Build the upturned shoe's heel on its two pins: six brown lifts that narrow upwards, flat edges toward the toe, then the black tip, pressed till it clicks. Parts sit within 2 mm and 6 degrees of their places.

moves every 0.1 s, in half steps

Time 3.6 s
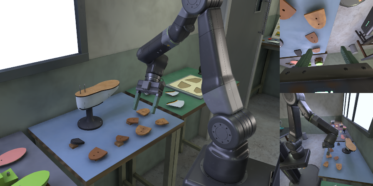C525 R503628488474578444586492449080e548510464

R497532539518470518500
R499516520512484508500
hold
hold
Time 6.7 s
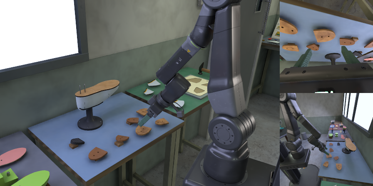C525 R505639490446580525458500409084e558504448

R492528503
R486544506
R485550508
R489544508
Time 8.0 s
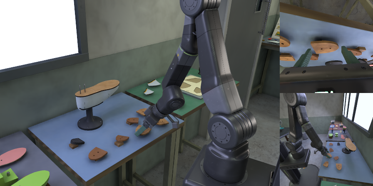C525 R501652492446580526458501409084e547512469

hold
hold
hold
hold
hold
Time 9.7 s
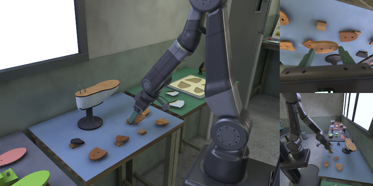C525 R493637493460589521453500412068e548505446

R458444509486510473500
R451434510484510473500
R444432511484510474500
R437432512488512479500
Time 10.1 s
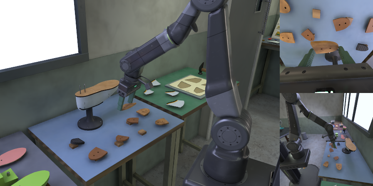C525 R482623496480597513446500416068e548505444

R430432513493512488500
R424432515500510500500
R422434518506510510500
R421436522513512519500
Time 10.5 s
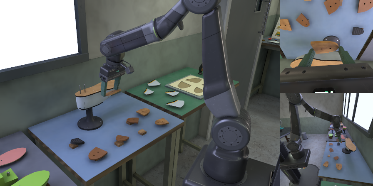C525 R465608499480597516439500421068e543507444

R419442521519510525500
R422450520523510526500
R423456521523510526500
R421462522523508526500
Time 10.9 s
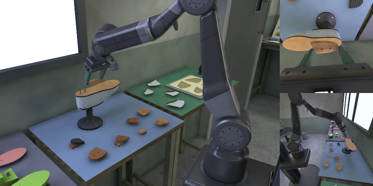C525 R449599504467589531433501426068e541507443

R424474519520508523500
R438488514515506516500
R459498511509504509500
R484500506
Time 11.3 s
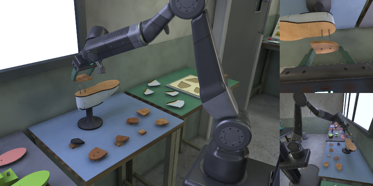C525 R435596507458580543430501429068e534510444

hold
R505498498499500502500
hold
hold
hold
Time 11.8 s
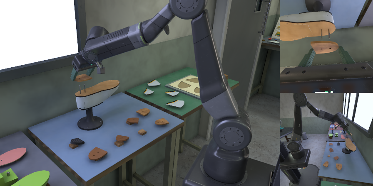C525 R435596507458580542430500429068e534510444

hold
R504498502
hold
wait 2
R502514496
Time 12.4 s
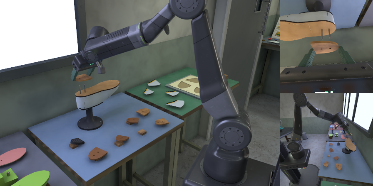C525 R435596508458580542430500429068e534510444

R500528496501500498500
R500530496
R501524498
R503522499
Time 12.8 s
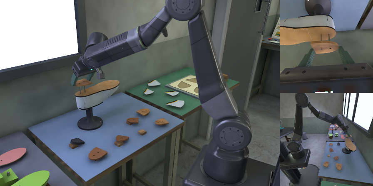C525 R435601507458580543430501429068e531511444

R504524500
R503530499
R503534499
R503534499
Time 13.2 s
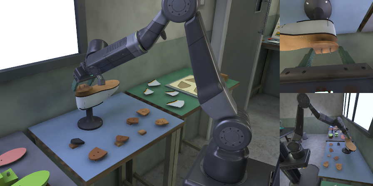C525 R435608507458580543430501429068e528513446

R503528499
R503518499
hold
hold
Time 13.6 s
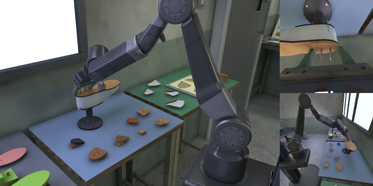C525 R435613507458580543430501429068e526514446

R502500501500500500513
hold
hold
hold
R503494495
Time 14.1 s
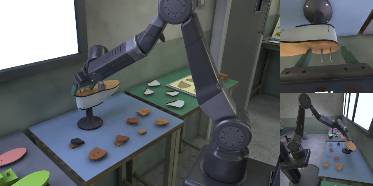C525 R435613507458580543430501429081e526514446

R511480481
R523470462500498500500
R537480433498494499500
R543500410496490498500
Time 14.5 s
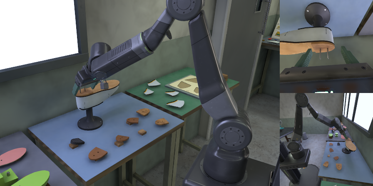C525 R438609501458580542430501428081e533510442

R542518398496490498500
R540534399497490496500
R538546403497490496500
R538554407496490498500
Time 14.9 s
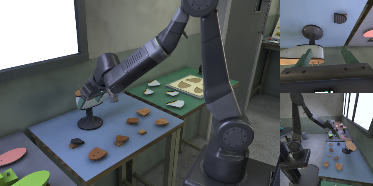C525 R447614480456582537436501423081e539507435

R537560409496490498500
R536564411496490498500
R534566416497490496500
R533566423497490496500
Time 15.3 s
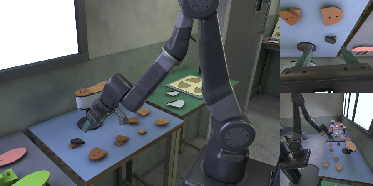C525 R456629458455583532442501418081e536508432

R526558437498490499500
R519542456498492499500
R510522478
hold
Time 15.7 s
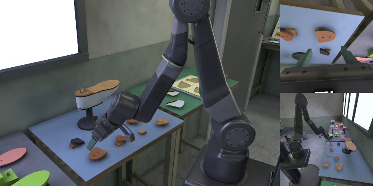C525 R460639448455584530447501416081e531510431

R502500501
hold
R499502502
R496514503
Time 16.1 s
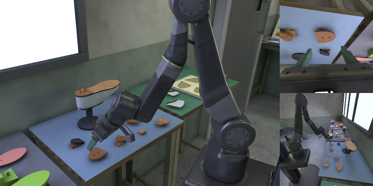C525 R460639448455584529447501415081e530511431

R493528505497500501500
R489542508
R487550509
R490544506
